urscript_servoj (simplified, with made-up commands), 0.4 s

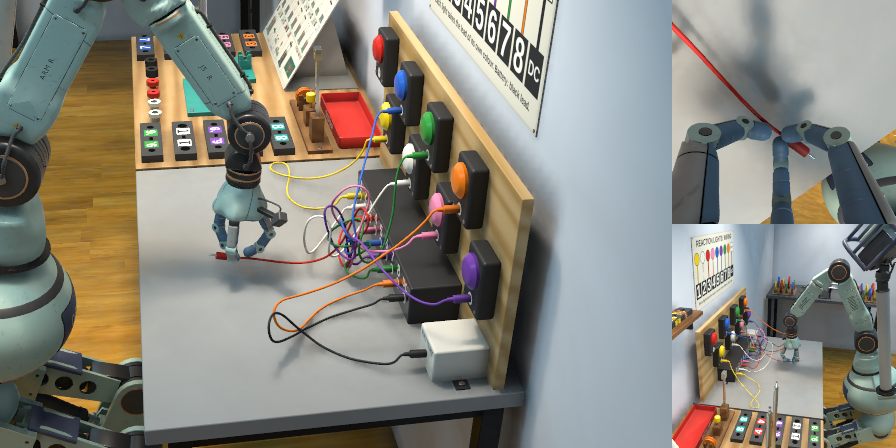R joints 5 10 126 -2 38 165, 331 -42 37, -11 -3 -99, -97 -19 12, 10, tips 0 -24 133, 7 1 138, -8 0 138. Torso joints 105. Base. Camera 202 -1495 988, 18 84 -52, 98 -19 4
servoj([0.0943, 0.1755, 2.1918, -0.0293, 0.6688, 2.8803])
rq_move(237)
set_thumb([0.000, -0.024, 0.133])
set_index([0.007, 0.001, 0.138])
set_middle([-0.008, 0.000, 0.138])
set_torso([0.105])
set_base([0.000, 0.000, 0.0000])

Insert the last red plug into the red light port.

servoj([-0.0490, 0.0864, 2.2191, -0.1349, 0.7133, 2.5526])
rq_move(255)
set_thumb([0.000, -0.023, 0.133])
set_index([0.000, 0.000, 0.134])
set_middle([0.001, -0.001, 0.133])
set_base([0.000, 0.000, -0.0001])
